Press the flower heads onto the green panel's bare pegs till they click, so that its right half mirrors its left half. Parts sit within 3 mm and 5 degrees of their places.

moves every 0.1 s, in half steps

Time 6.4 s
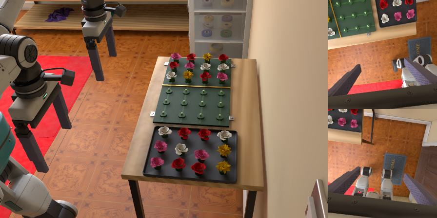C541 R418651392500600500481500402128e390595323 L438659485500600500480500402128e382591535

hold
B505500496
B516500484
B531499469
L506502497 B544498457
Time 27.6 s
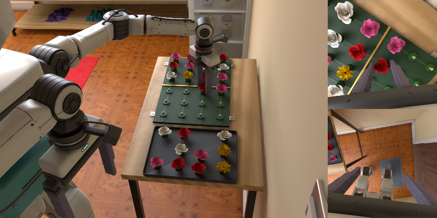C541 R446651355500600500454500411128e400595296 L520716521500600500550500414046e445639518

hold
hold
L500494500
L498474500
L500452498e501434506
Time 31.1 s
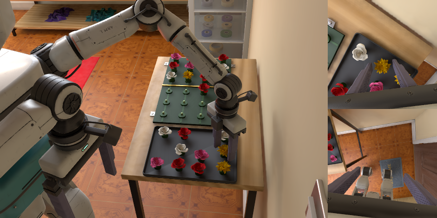C541 R446651355500600500454500411128e400595296 L528719439500600500550500414060e477610476

hold
L500500500500500500472
hold
hold
hold
hold
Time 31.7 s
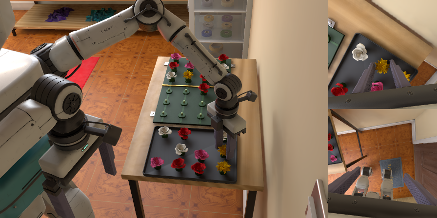C541 R446651355500600500454500411128e400595296 L528719439500600500550500414042e477610476

hold
L500496500
L500480500
L498458500
L497432507500500502492
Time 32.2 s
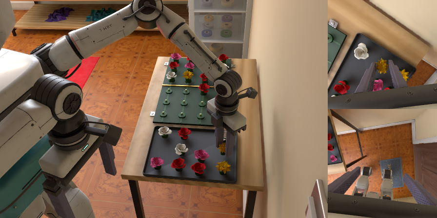C541 R446651355500600500454500411128e400595296 L528714439500600500550500414037e476608477

L494420521
L483438552
L476468582
L471488597500500500504
L469498601
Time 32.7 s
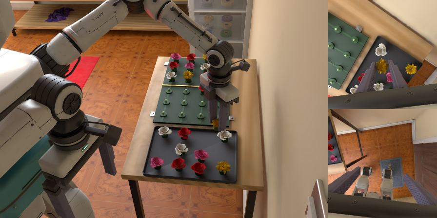C541 R446651355500600500454500411128e400595296 L523701456500600499550499414036e466603494

L469500601
L471500597e447524566
L473500586e453530555
L477500575e451550556
L480500571
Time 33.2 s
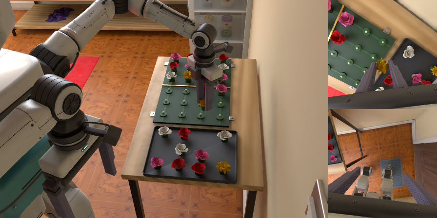C541 R446651355500600500454500411128e400595296 L516701480500600499550499413036e451613514

L482502560e467536530
L485500551e476488512
L485498551e478458504
L482498556e478454502
L479500573e474452501
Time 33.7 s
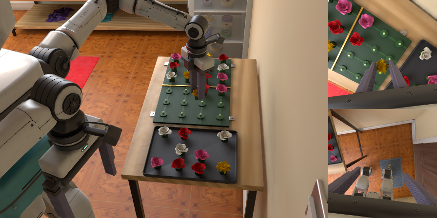C541 R446651355500600500454500411128e400595296 L511701495500600500550500414036e443611518

L474500592
L469500599
L469502597
L476520580
L484540558
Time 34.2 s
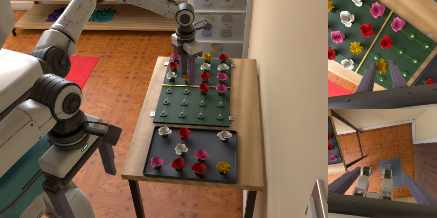C541 R446651355500600500454500411128e400595296 L504701518500600499550499414036e435604520

L491548530
L496542509
L498524502
L500508500502500500490
L500502500502500500490
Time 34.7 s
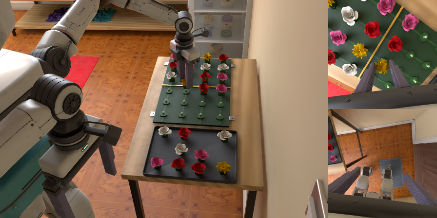C541 R446651355500600500454500411128e400595296 L502711524500600500550500414041e436608520

L500500500500500500490
hold
hold
hold
hold
L500506498
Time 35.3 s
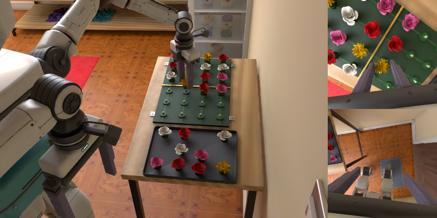C541 R446651355500600500454500411128e400595296 L502711524500600500550500414046e436608520

L502514498
L500516500
L500514502
L500514500
L500514500
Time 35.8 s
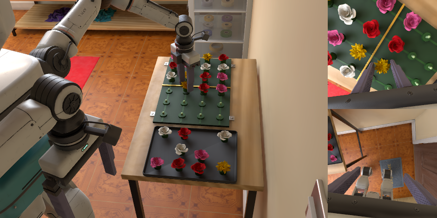C541 R446651355500600500454500411128e400595296 L502715524500600500550500414047e438610520

L500516500
L500514500
hold
hold
L500502500
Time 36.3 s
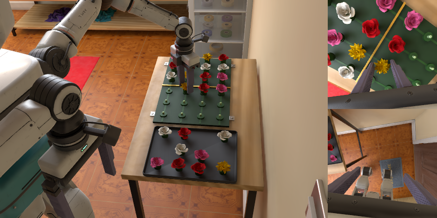C541 R446651355500600500454500411128e400595296 L502716524500600500550500414047e438611520

L500496500
L500494500
hold
hold
L500498500
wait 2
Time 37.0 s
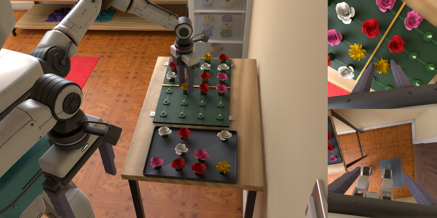C541 R446651355500600500454500411128e400595296 L502716524500600500550500413047e438611520

hold
L500500500
hold
hold
hold
L500500500500500500513
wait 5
L500496500
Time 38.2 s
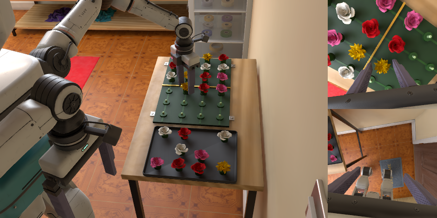C541 R446651355500600500454500411128e400595296 L502716524500600500550500413060e438611520

L500474500
L499450496
L495432485
L488430468
L475456439
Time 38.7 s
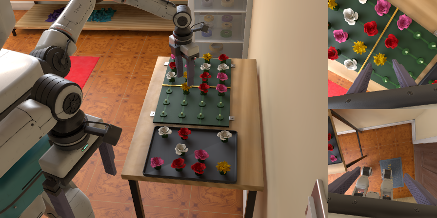C541 R446651355500600500454500411128e400595296 L501703520500600500550500413060e433602520

L466486415
L465500407
L463502405e496472487
L463502405e502478487
L463504405e506484489
